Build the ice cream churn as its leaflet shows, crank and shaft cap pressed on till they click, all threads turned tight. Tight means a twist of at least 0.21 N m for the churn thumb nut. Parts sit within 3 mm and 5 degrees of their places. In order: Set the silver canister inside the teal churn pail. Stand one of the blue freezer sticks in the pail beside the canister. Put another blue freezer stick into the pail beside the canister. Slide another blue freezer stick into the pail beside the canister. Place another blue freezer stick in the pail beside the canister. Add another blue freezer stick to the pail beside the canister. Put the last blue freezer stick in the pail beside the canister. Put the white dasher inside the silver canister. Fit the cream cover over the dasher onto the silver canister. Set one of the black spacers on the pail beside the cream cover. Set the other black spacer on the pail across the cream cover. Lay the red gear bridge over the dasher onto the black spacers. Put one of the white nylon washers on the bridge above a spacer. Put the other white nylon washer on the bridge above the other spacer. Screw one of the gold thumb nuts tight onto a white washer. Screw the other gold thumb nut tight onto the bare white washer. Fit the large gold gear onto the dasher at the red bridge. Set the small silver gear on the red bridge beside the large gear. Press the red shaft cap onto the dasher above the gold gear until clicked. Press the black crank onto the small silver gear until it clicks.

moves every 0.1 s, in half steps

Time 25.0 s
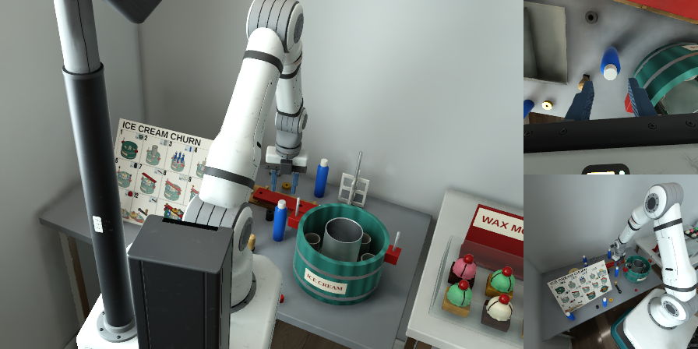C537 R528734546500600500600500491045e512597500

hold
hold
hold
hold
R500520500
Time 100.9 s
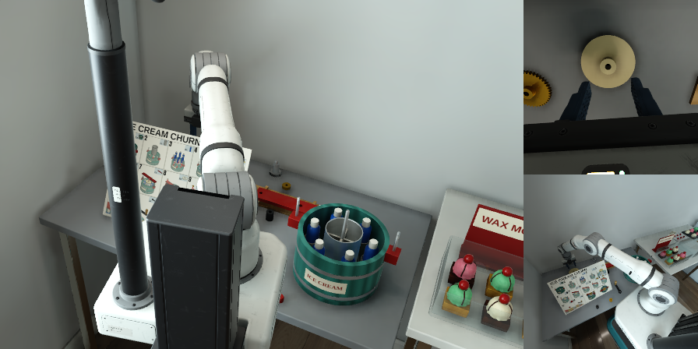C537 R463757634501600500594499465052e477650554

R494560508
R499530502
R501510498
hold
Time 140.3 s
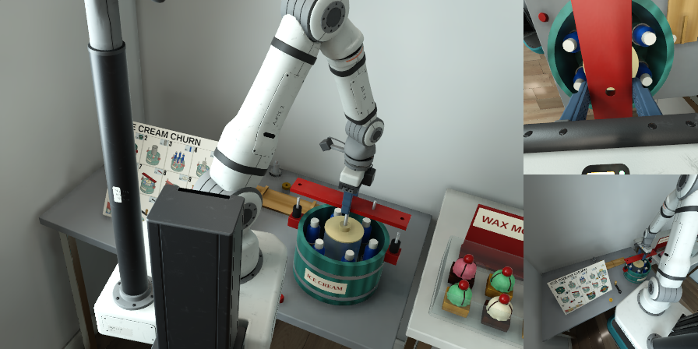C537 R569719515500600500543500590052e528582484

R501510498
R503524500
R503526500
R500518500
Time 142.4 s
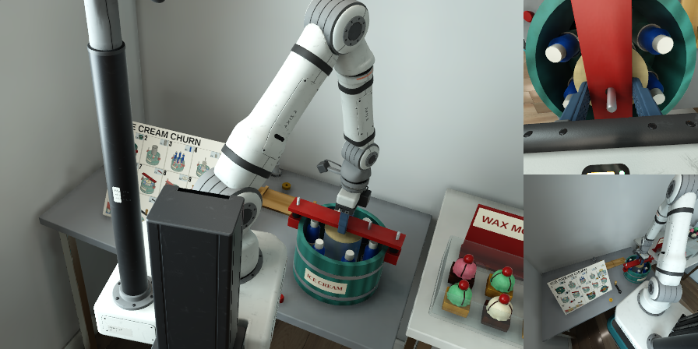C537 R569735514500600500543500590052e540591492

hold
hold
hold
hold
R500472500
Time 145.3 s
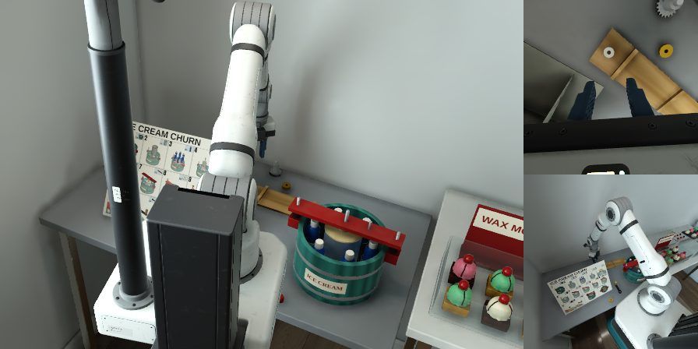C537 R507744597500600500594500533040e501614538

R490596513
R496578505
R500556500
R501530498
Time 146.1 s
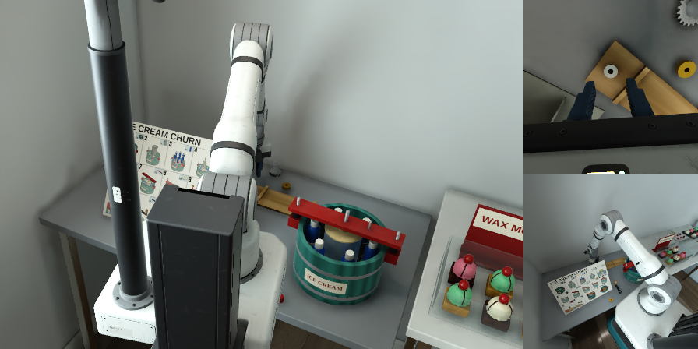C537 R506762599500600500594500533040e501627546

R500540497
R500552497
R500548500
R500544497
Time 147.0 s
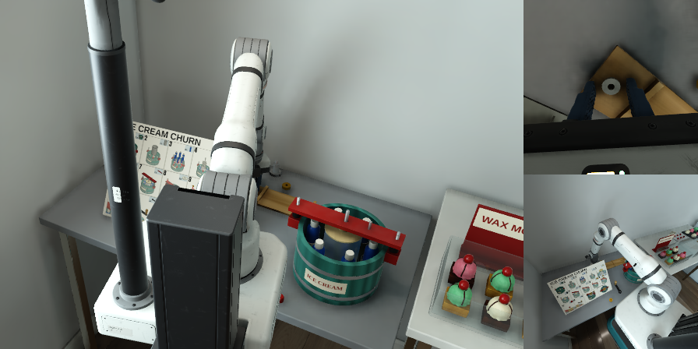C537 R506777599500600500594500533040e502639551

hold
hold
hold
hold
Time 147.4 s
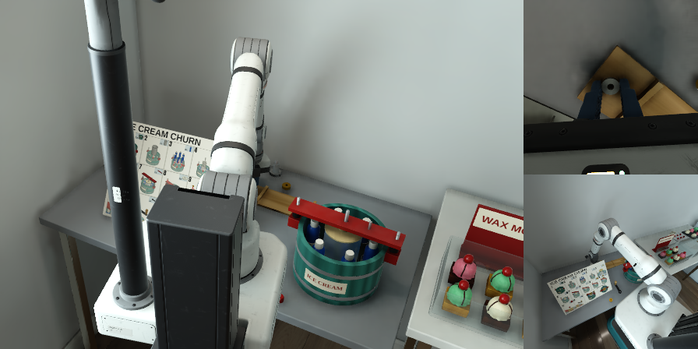C537 R506777599500600500594500533023e502639551

hold
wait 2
R500474500
R500444500
R500418500
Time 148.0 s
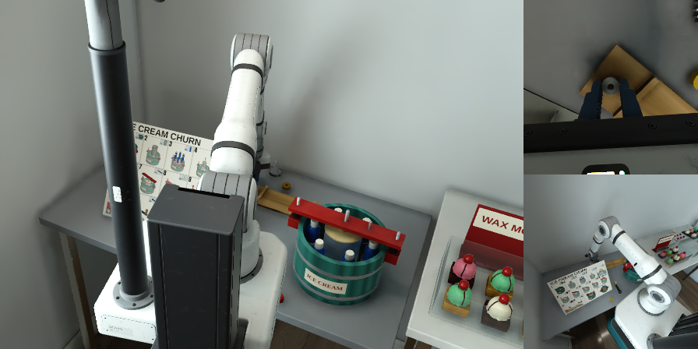C537 R506771599500600500594500533022e502634549

R500406500
R501398498
R502396494
R507396488
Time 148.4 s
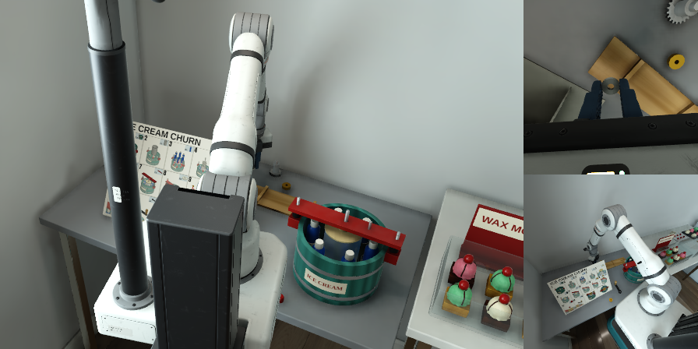C537 R506750598500600501594500533022e501618541

R511400478
R517408463
R524418448
R530430433
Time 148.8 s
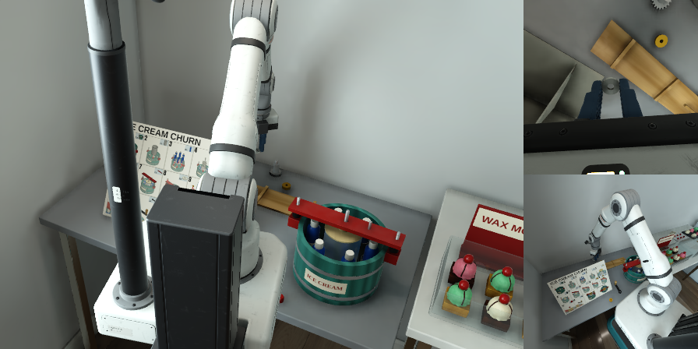C537 R509730591500600501594500533022e502603528

R535444422498502499500
R540458415
R541470411
R542476409
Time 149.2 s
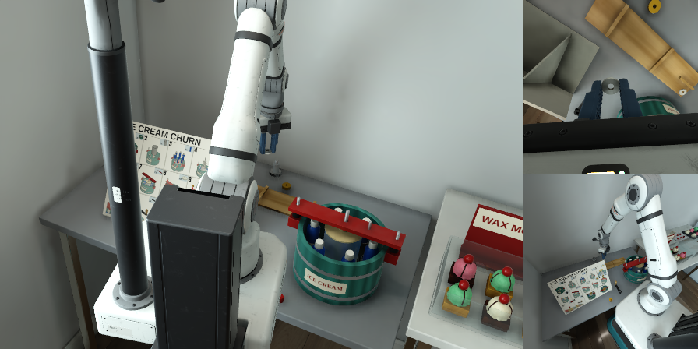C537 R518720573500600501595500532022e505591514

R543478408500502500500
R543478408
R542478407
R543478408498502499500
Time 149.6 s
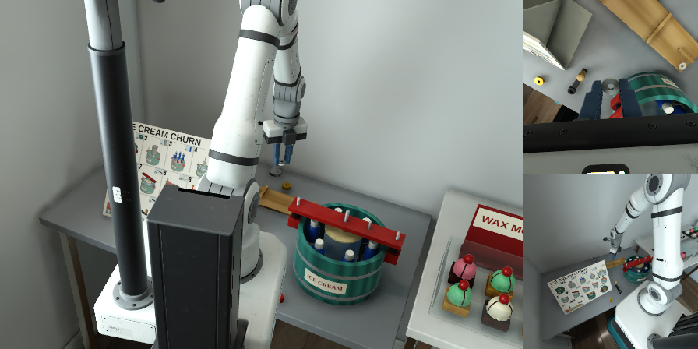C537 R527716553500600501595500532022e508583500

R543482408
R540494413
R535508422
R524520451
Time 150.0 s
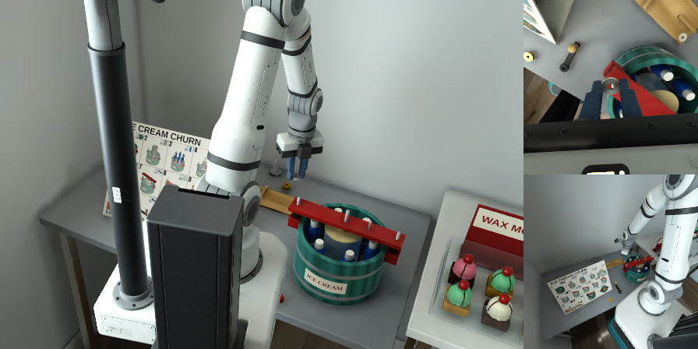C537 R536714534500600501595500531022e510579489

R511526478
R502524494
R501516498
R501508498
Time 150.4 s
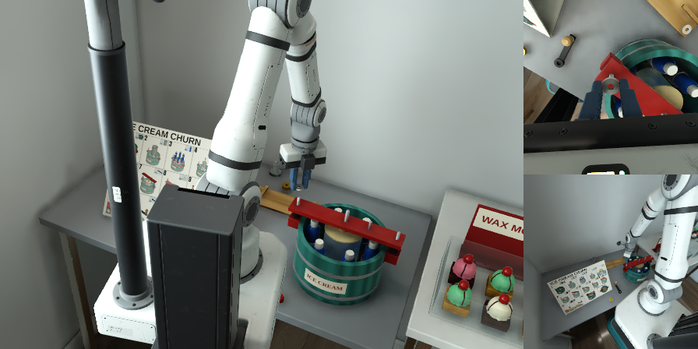C537 R537719531500600500595500531022e513580491

hold
R500502500
hold
hold
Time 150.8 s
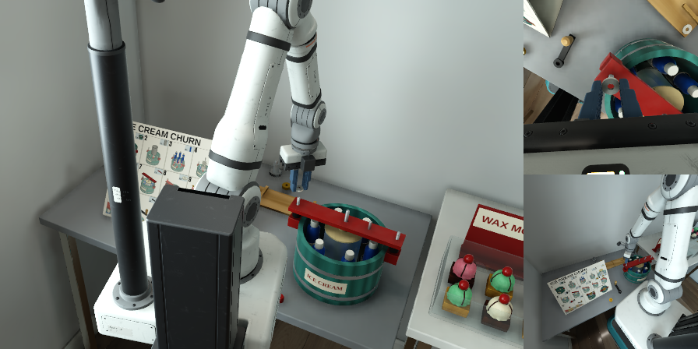C537 R537720531500600500595500531022e513580491

hold
R502512494
R503526490
R503526492
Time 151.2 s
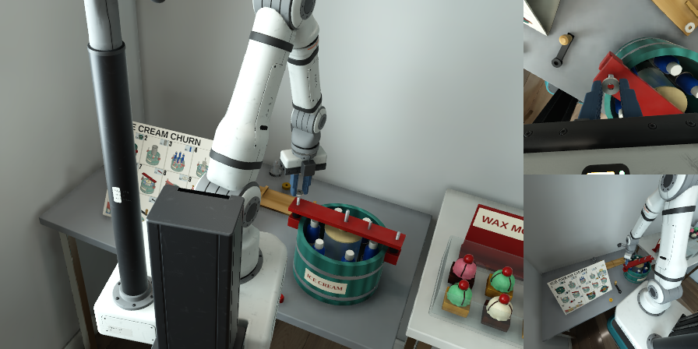C537 R538723530500600500595500531022e515582493

R502520497500502500500
R500516497
R498514499
R500508500
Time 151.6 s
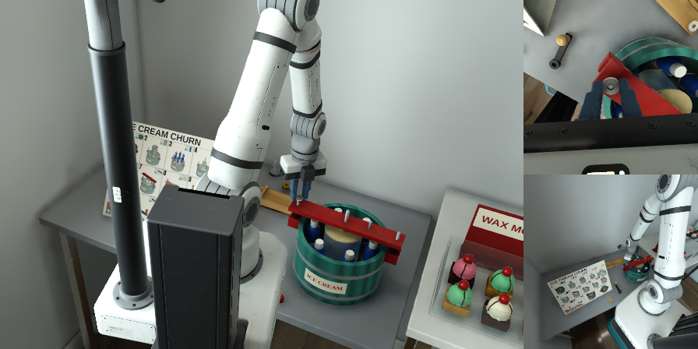C537 R538727530500600500595500530022e517583496

hold
hold
R500510500
R500518500
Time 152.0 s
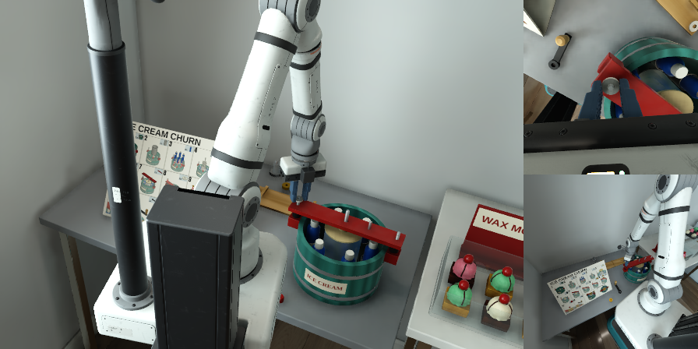C537 R538728530500600500595500530022e518584497

R500520500
R498514499500500500514
R498508499
hold
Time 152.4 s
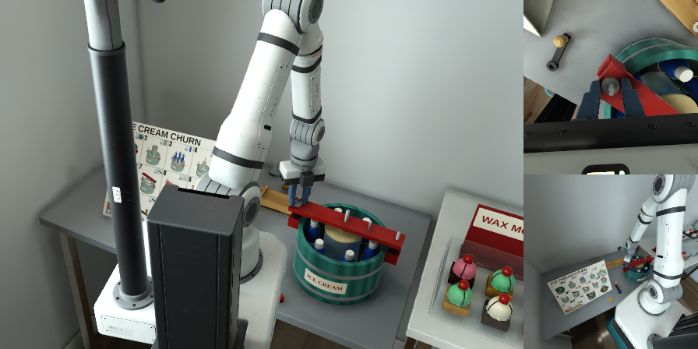C537 R538731530500600500595500530031e520586500

hold
hold
hold
R500472500
R502444501
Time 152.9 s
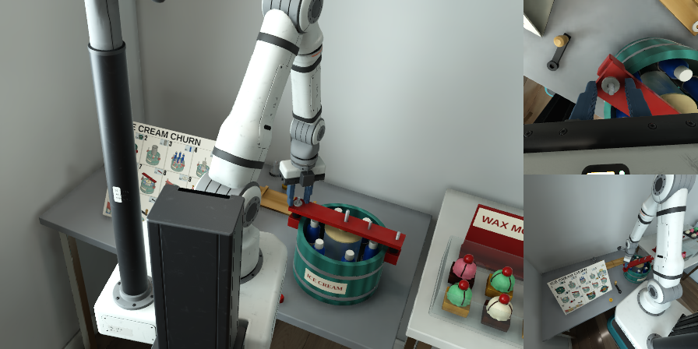C537 R538729530500600500595500530036e518585498

R512420507
R526416515500496500529
R549440528500484500500
R566478539499472502500
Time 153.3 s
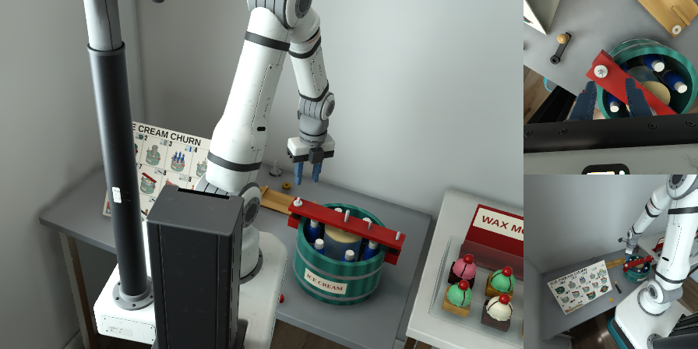C537 R543713533500600501594499535042e513579488

R580510549499468502500
R586530551500468500500
R588536550501470498500
R588540550501470498500
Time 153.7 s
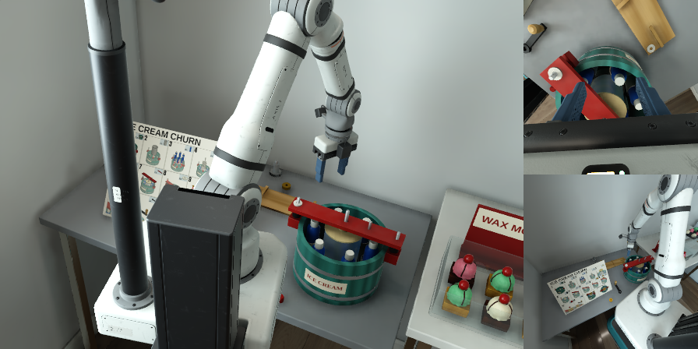C537 R561717543499600500583500556065e525587497

R585546550501468498500
R579554548500466500500
R571566542501468498500
R563578536501472498500
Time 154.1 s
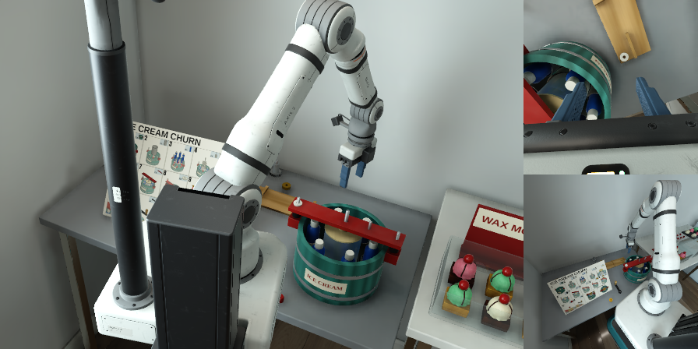C537 R578729554499600500567501574065e539600508

R549590528501484498500
R536596522
R520600513
R511598506
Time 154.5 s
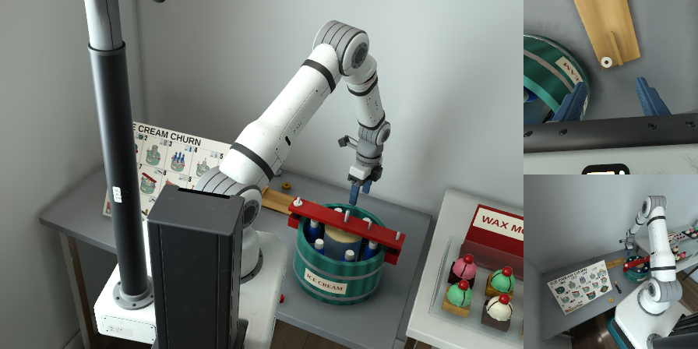C537 R586749559499600500562500579065e549616517

R504580501
R502556501
R498530499
hold
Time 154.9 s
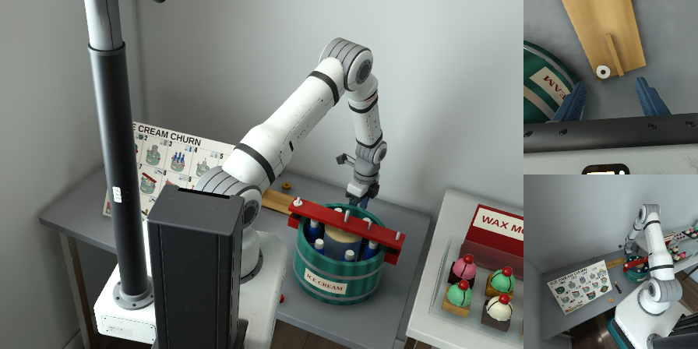C537 R587762559500600500562500578065e553626522

hold
R500498500
R500494500
R500472500
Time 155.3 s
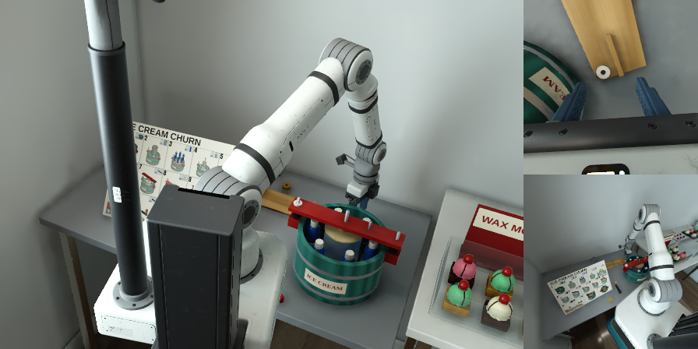C537 R587762559500600500562500578065e553625521

R500448500500500500475
R500448500500512500500
R498462499500524500500
R498480499500532500500
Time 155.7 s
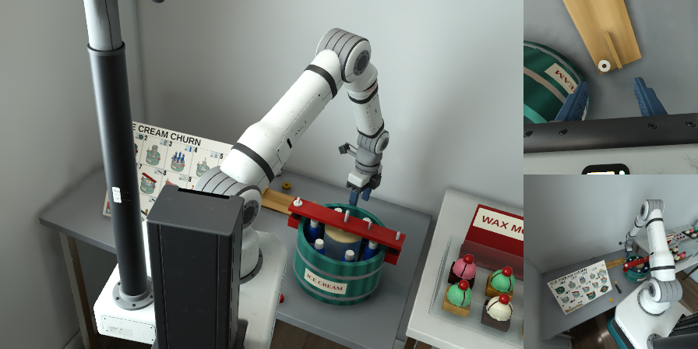C537 R587752559500600501569500573056e550618519

R500488500500536500500
R500492500499538502500
R500494500499538502500
R498494499500536500500
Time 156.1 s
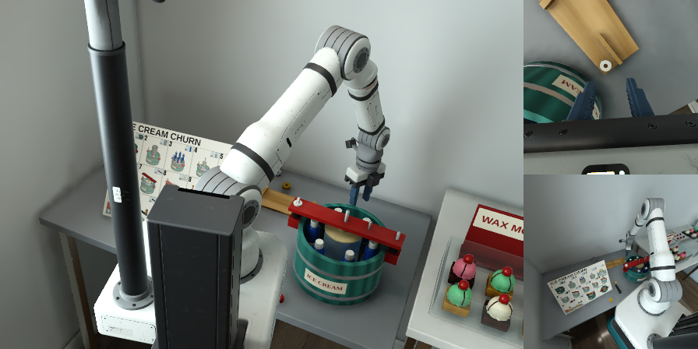C537 R587750559500600500586500551040e550617518

R500492497500536500500
R501492498500538500500
R500494500500538500500
R500494500498538499500
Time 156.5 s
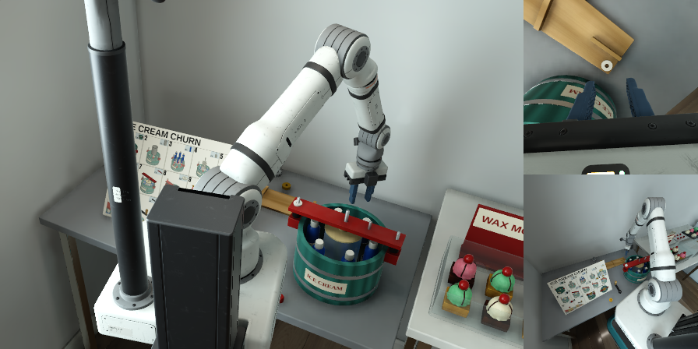C537 R587749558500600500597500525040e549616517

R498492499498536499500
R498492499500536500500
R498492499500538500500
R500494500500538500500
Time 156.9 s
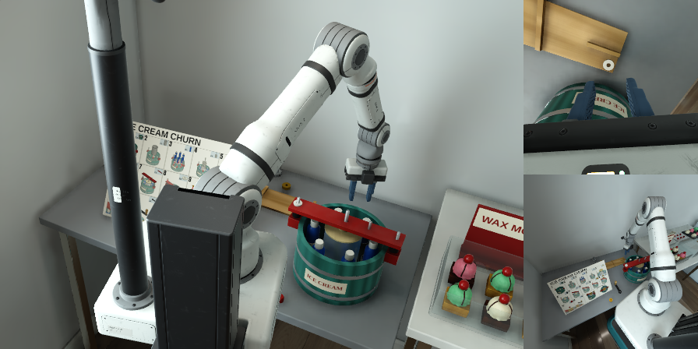C537 R587747558500600500600500498040e549615517

R500494500500538500500
R500494497500538500500
R500492497500536500500
R498492499500536500500
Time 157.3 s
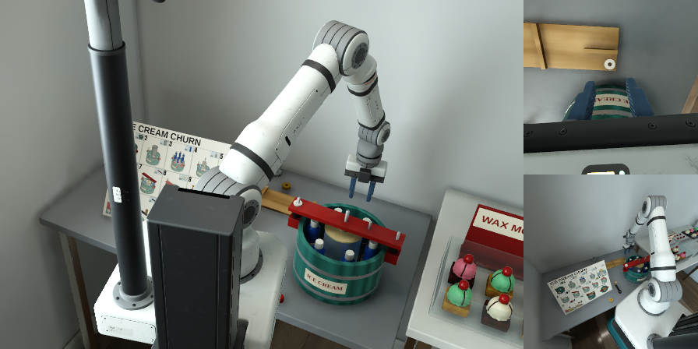C537 R587746558500600500595500470040e548614516

R500494500500538500500
R500494500500538500500
R500492500500536500500
R498492499500536500500
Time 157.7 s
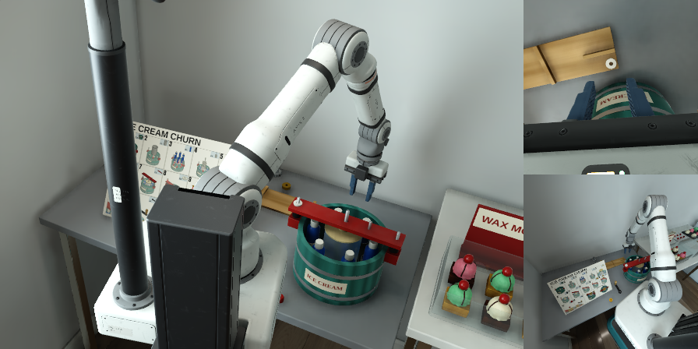C537 R587745558500600500583500445040e548613516

R498492499500538500500
R498492499500538500500
R501494498500538500500
R501494498500536500500
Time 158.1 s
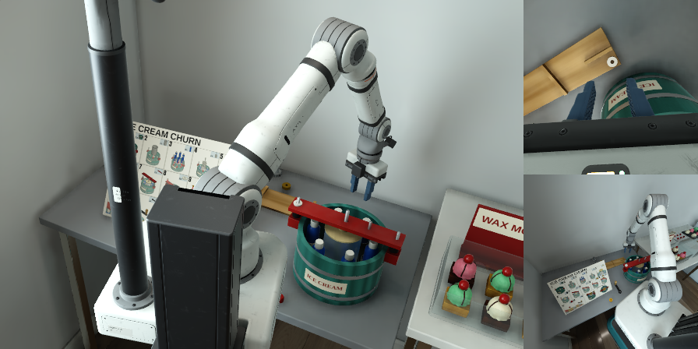C537 R586743558500600500564500423040e547612515

R500494500500536500500
R498492499500538500500
R498492499500538500500
R500492500500538500500
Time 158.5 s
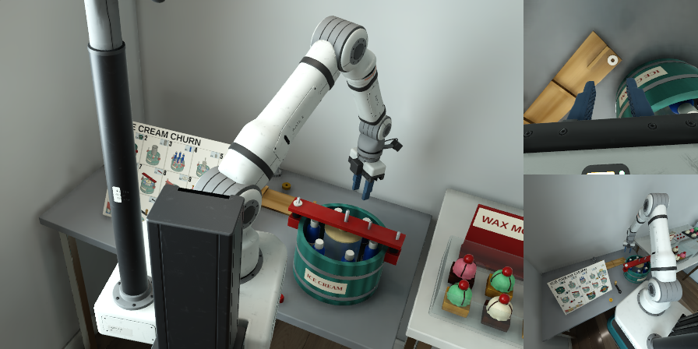C537 R586742558500600500541500409040e547611515

R500494500500536500500
R500492500500536500500
R498492499500538500500
R500492497500538500500
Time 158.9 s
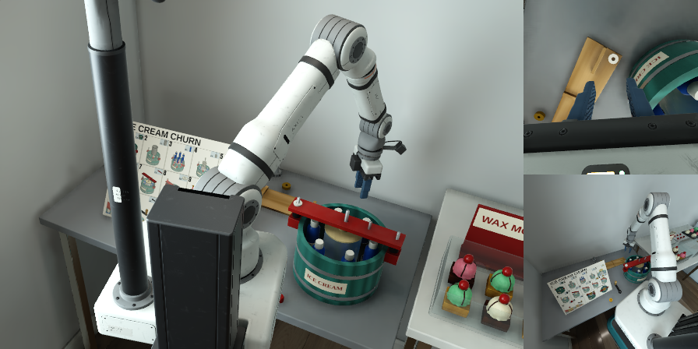C537 R586740558500600500514500401040e546610514

R500494497500536500500
R498494499500536500500
R498494499500538500500
R500494500500538500500
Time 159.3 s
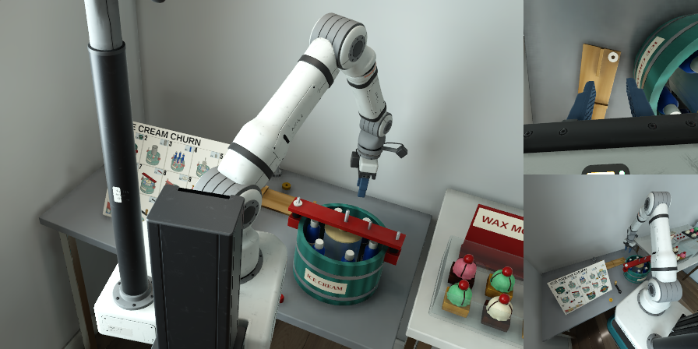C537 R586739557500600500486500401040e546609514

R500494500500538500500
R500492500500538500500
R498492499500536500500
R500492497500536500500
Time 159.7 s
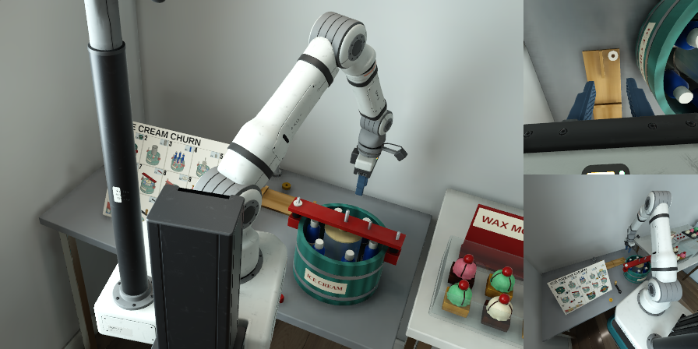C537 R586737557500600500459500409040e545608513

R500492497500538500500
R500492500500538500500
R500494500500536500500
R498494499500536500500
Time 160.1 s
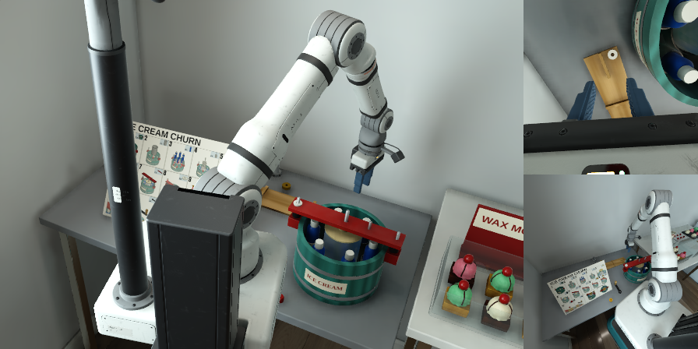C537 R586736557500600500435500424040e545607512

R498494499500538500500
R498494499500538500500
R500494500500538500500
R501494498500536500500
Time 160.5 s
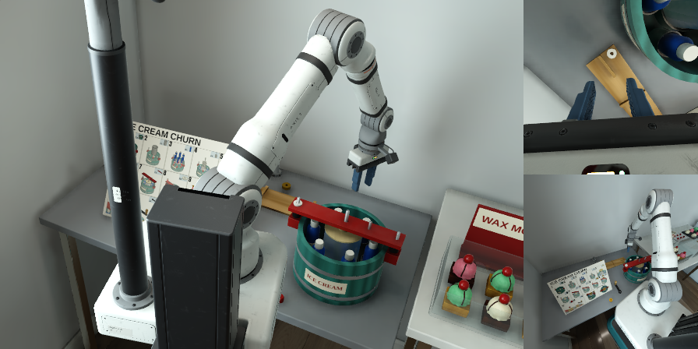C537 R586735557500600500416500445040e544606512

R501494498500536500500
R498494499500538500500
R498494499500538500500
R498494499498536499500
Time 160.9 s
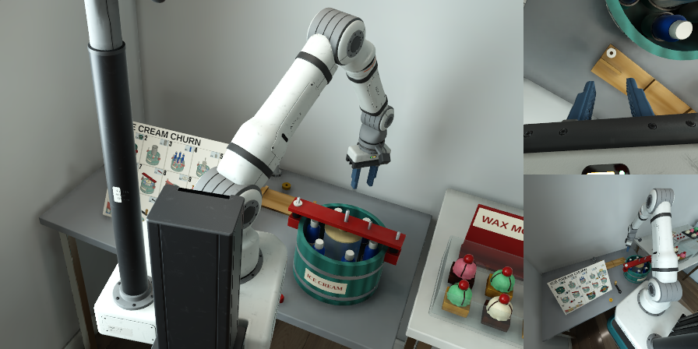C537 R586734557500600500404500471040e544606511

R500496500498536499500
R500496500500538500500
R500496500500538500500
R500498497500538500500
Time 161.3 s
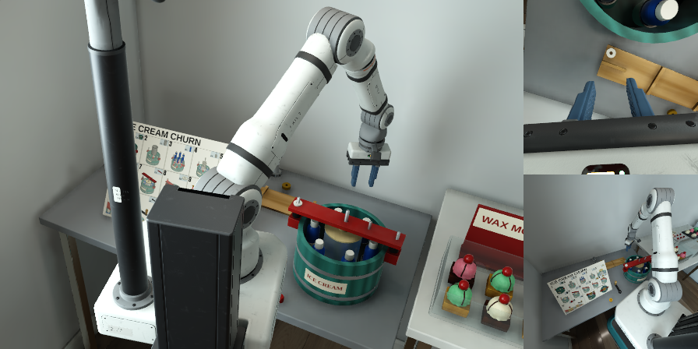C537 R586733557500600500400500499040e543605511

R498498499500536500500
R500498500500536500500
R500500500500538500500
R498508499500536500500
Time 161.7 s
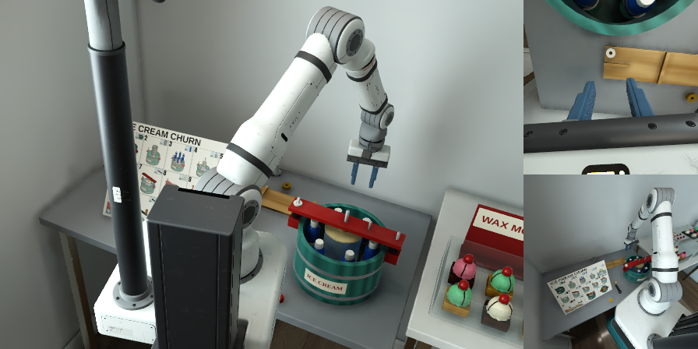C537 R585732556500600500404500526040e543605511

R500522497500530500500
R500556497500516500500
R500590500501506498500
R500606500
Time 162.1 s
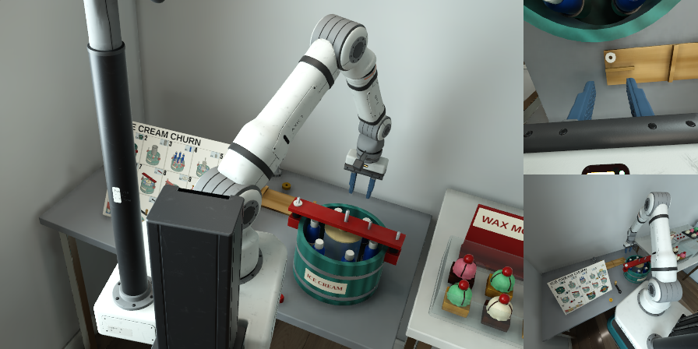C537 R585744556500600500408500540040e547612515

R500602500
R498582499
R500558500
R500530500
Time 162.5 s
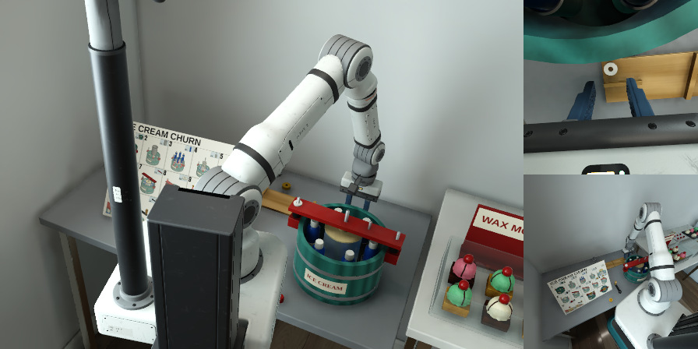C537 R585762556500600500408500540040e553624521

hold
hold
hold
R500518500
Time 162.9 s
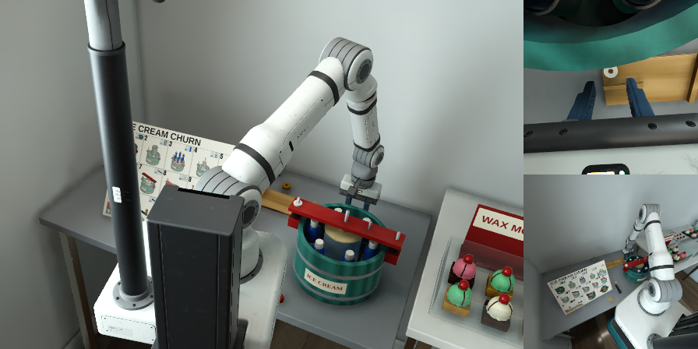C537 R585763556500600500408500540040e553625521

R498538499
R498548499
R500546500
R500540500
